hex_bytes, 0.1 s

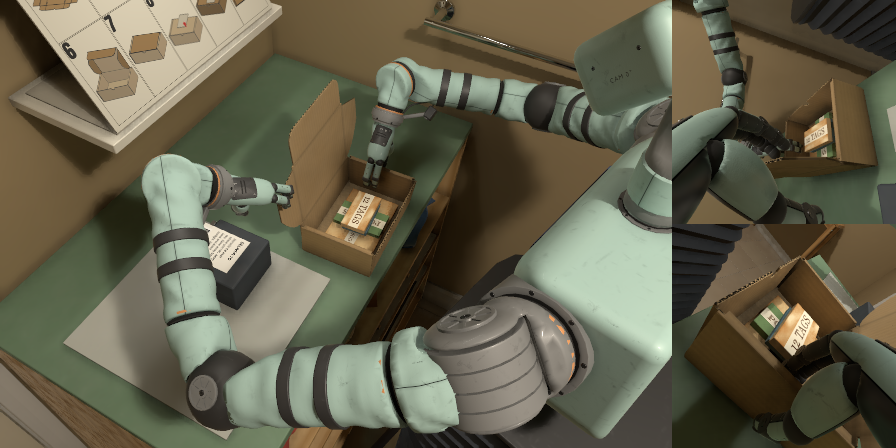R 112 829 810, 0 100 0, -44 0 -90, 31, tips 12 18 105, 18 61 106, 3 61 105. L -99 694 601, 8 89 44, -97 17 -18, 57, tips 12 -5 104, 17 -74 105, 3 -74 105. Base. Camera 1695, 2 77 63, 100 -3 0

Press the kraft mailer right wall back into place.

800800800800800800CB180084B8008007B38008007B38008008008008008008004B1800800800800800800800800800800800800
